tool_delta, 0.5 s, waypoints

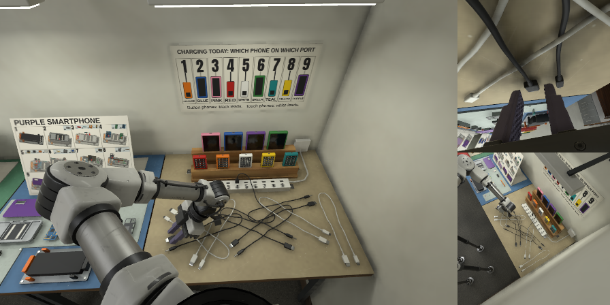R -185 700 329, -66 71 -24, 35 1 -94, 27. Base. Head -3 44. Camera 723, 0 69 72, 100 0 0

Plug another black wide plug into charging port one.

R505500505500500500473 B500500500
